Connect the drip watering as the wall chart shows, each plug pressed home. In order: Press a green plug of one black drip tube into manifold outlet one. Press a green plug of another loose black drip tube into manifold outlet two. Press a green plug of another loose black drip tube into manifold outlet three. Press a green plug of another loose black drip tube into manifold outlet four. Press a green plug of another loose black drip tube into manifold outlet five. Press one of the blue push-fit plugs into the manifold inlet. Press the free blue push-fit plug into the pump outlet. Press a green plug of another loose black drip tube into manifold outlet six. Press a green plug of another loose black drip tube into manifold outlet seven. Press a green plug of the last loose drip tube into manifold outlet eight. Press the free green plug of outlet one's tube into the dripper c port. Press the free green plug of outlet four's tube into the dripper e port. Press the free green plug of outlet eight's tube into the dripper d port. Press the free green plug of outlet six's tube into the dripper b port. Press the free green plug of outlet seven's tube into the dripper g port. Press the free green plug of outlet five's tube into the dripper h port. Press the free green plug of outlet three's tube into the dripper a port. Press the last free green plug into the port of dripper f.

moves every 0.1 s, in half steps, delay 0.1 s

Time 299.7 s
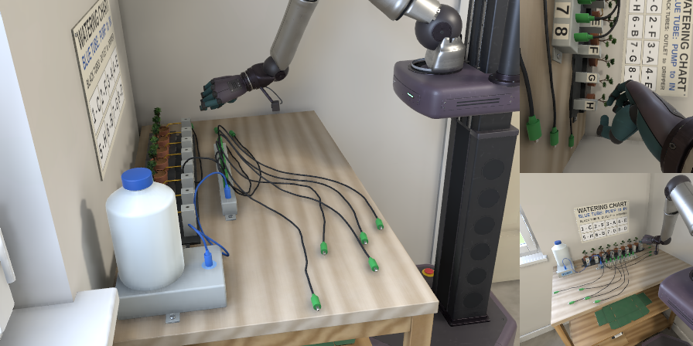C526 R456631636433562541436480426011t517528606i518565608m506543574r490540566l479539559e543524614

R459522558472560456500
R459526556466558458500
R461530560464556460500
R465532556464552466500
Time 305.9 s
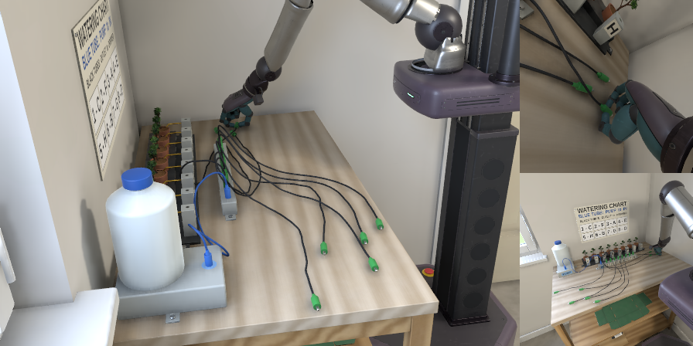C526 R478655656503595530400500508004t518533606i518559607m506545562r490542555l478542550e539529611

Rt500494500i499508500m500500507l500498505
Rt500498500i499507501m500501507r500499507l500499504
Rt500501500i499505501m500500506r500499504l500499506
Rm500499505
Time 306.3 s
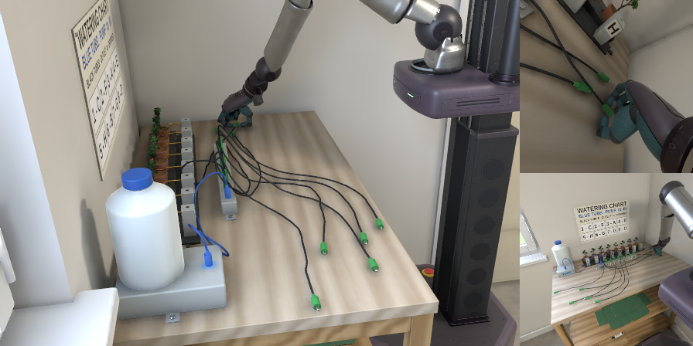C526 R478655656503595530400500508014t517527606i518566607m506545569r490541561l478540554e539530611

Rt500503499i500498500r500500504l501499504
Rt501507497i501492498m500499499r500500501l501500500
Rt501511496i502488496m500500497r500501498l501501497
Rt501510496i502490496m500500497r500500497l501500497
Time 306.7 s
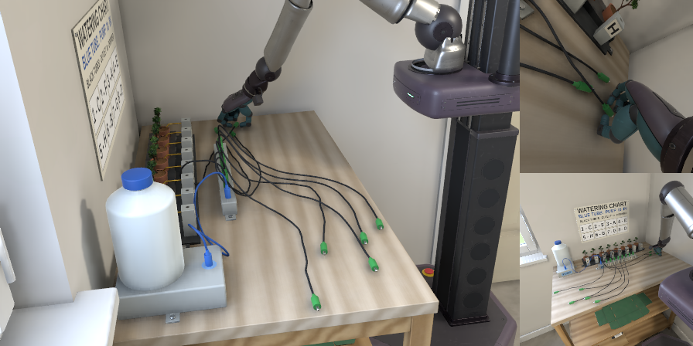C526 R478655656503595530400500508006t518532604i518563606m506544572r490540564l479539558e539530611

R502498500t500494503i499505503m500500502r500500502l500500502
Rt499492504i498507504m500500502r500499503
Rt499491504i498508504m500500502
Rt500496501i499506503m500500502r500500502
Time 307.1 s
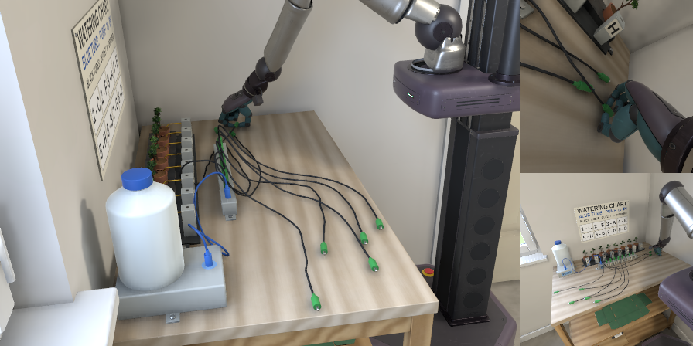C526 R478655656503595530400500508009t517529606i518564607m506544572r490540564l479539559e539529611

R514492492502496500500i499505502
R532478482502488500500m500500502
R548462468502470498500t500501500
R556448461504448498500i501498499
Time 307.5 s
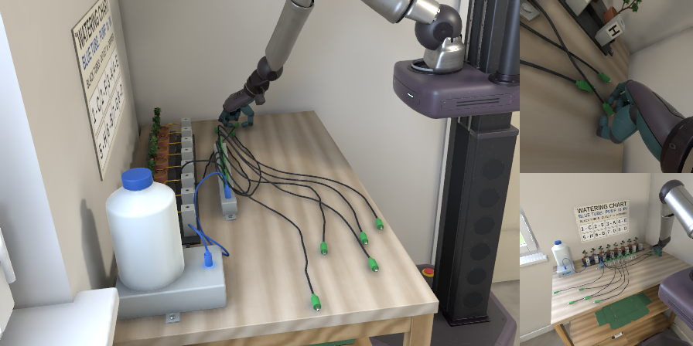C526 R481653654502595531400500504014t518527607i517569609m506544574r490540566l479539559e542525610

R554448461504432496500i501496499
R546452466504424496500
R534460472504422496500t500501499i500498499e565456609
R526466476504422498500e557472595
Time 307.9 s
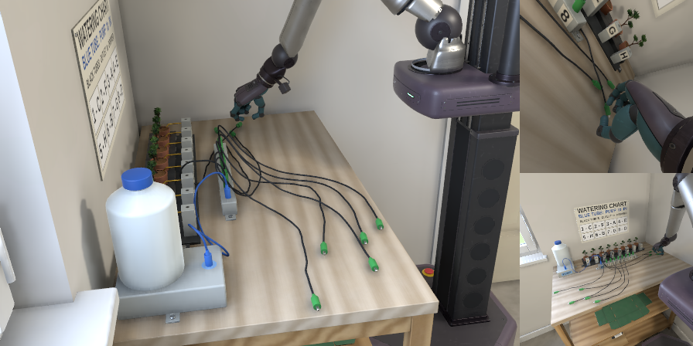C526 R489644647491594533406503465012t517528607i518566608m506544574r490540566l479539559e554514626

R518470480502422498500e541486570
R514474484502422496500
R512478486502422492500
R510482488500422490500
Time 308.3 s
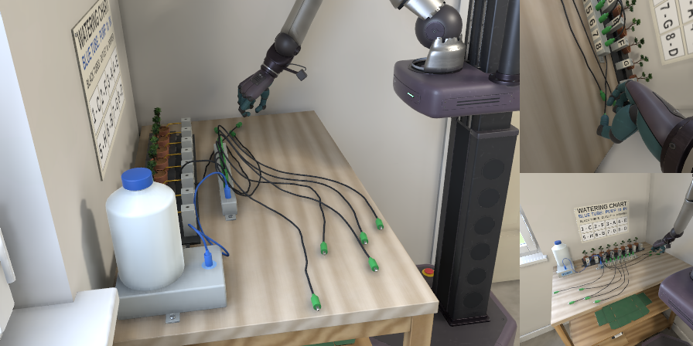C526 R491639643478594527433506426011t517529606i517565608m506544574r490540566l479539559e559512634

R508486490500422488500
R504488494500422486500
R502490496502422484500
R498490496504424482500
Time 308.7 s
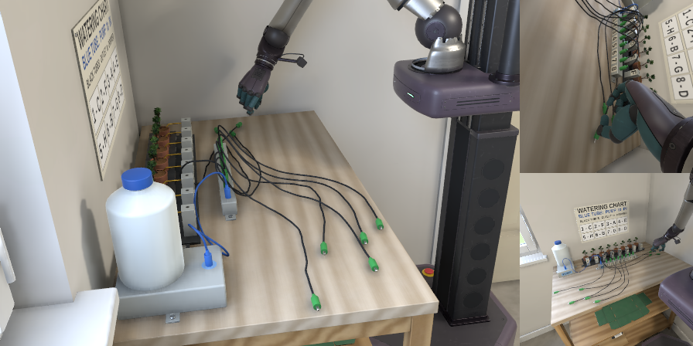C526 R492637641474595516475509404011t517529606i517565608m506544574r490540566l479539559e554516631

R496492498506426480500
R492494500508426480500e458548486
R490498502510426478500e450556475
R486500504514426476500e441566449
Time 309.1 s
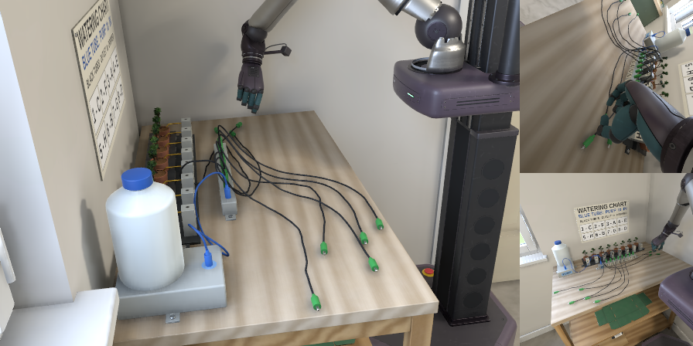C526 R491636641480598508522513403011t517529606i517565608m506544574r490540566l479539559e546523629

R484502506518428476500e437574423
R482504506522430478500e439582409
R480506508526430480500e447584403
R476508512528430480500e457590402
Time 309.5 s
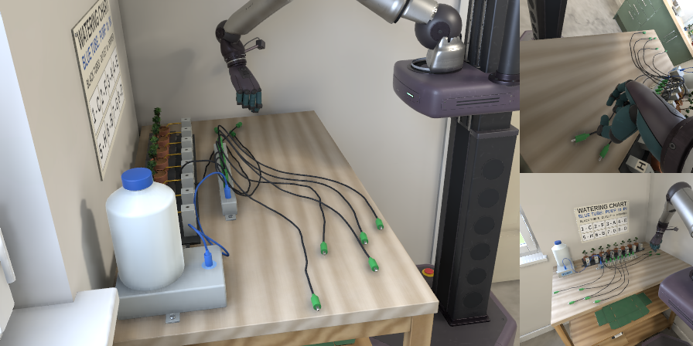C526 R488636642490599512563516424011t517529606i517565608m506544574r490540566l479539559e536537614

R472512516532430482500e463596404
R468518520536432486500e473596406
R464524524536436490500e483596414
R462526528534442494500e489592428
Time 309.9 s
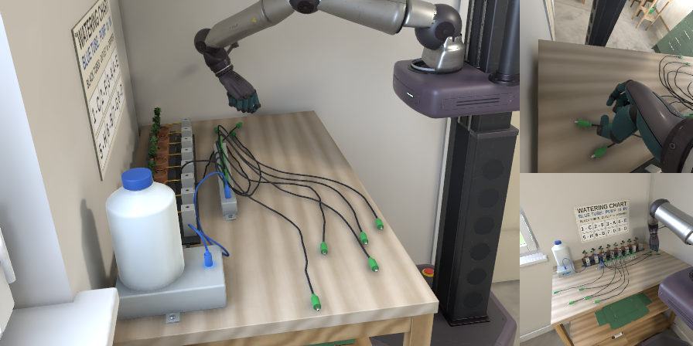C526 R483639646492596527590519461011t517529606i517565608m506544574r490540566l479539559e530553598

R462528532528452498500e493582450
R466528534520466500500e494570480
R474524528e496554502
R486514516504492500500
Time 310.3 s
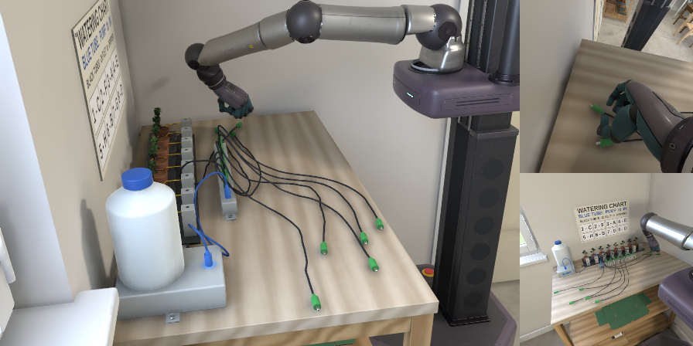C526 R476644652485591539597520490011t517529606i517565608m506544574r490540566l479539559e529566592

hold
hold
hold
R514510502500512494500
